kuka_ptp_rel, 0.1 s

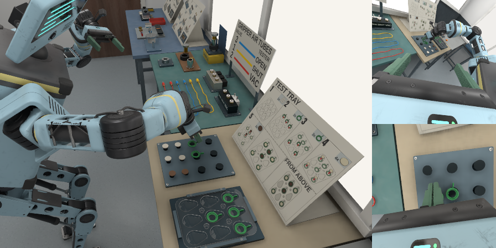R joints -34 132 55 103 -101 57 63, 606 -294 47, 41 -3 -91, -8 -100 0, 1. L joints 84 46 -14 138 -83 71 29, 396 113 297, 30 -89 -35, -84 -42 35, 110. Torso joints 330. Base. Camera 238 -961 735, 33 70 -63, 91 -42 0

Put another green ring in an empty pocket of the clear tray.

R: PTP_REL {A1 1.92, A2 -3.79, A3 -1.22, A4 2.33, A5 -0.96, A6 0.53, A7 -1.18}
R: GRIP(0.3)
L: PTP_REL {A1 -0.08, A2 0.03, A3 0.06, A4 -0.04, A5 0.05, A6 -0.01, A7 -0.10}
